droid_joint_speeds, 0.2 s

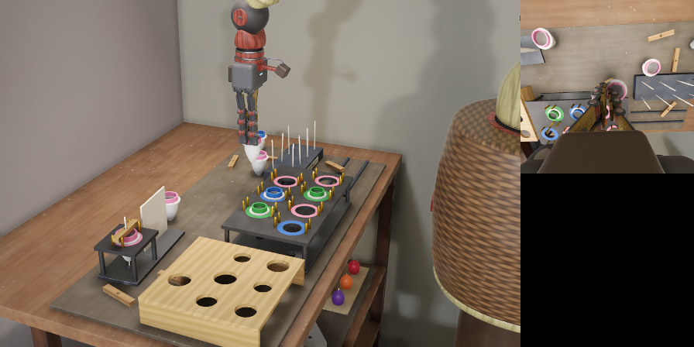R joints 7 29 35 80 0 35 -7, 638 -74 169, 1 0 -100, 0 -100 0, 3. Torso joints 419. Base. Camera 89 1158 687, 36 -84 -41, -92 -39 0

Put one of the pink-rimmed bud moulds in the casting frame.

[-0.09, -0.50, 0.18, 0.54, 0.00, -0.21, 0.09, 1.00, 0.000, 0.000, 0.000, 0.00]
